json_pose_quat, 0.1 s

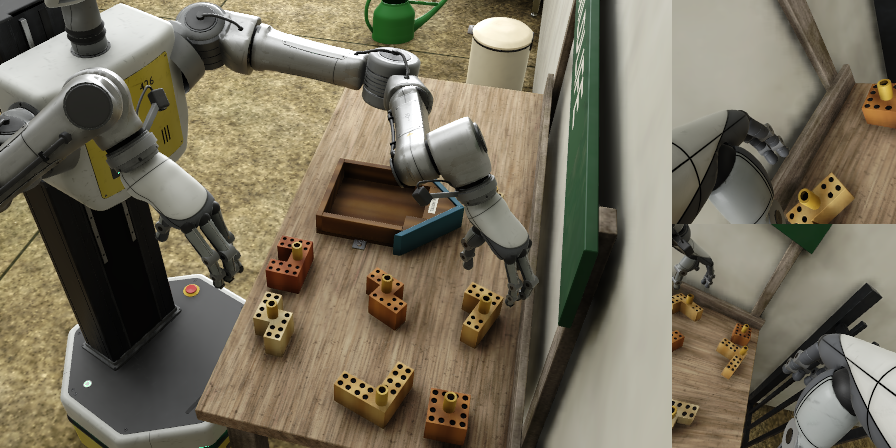R 515 -226 311, 0 0 -100, 100 0 0, 104, tips 9 -10 133, 25 112 135, 7 113 135, -11 113 131. L 811 111 127, -1 0 -100, -98 17 1, 79, tips 11 -4 134, 26 -99 136, 6 -100 135, -11 -44 71. Camera 1049 -650 994, -42 58 -70, 82 58 -1
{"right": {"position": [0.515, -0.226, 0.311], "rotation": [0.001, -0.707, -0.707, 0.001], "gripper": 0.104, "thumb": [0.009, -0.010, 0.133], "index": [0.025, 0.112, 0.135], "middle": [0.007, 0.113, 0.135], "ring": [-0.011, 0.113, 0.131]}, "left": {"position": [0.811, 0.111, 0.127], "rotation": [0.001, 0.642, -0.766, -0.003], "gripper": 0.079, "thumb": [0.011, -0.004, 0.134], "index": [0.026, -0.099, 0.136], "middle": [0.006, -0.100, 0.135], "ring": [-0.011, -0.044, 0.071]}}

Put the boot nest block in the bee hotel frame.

{"left": {"position": [0.811, 0.111, 0.104], "rotation": [0.001, 0.642, -0.767, -0.002], "gripper": 0.061, "thumb": [0.013, -0.014, 0.134], "index": [0.026, -0.089, 0.136], "middle": [0.006, -0.090, 0.135], "ring": [-0.011, -0.043, 0.072]}}
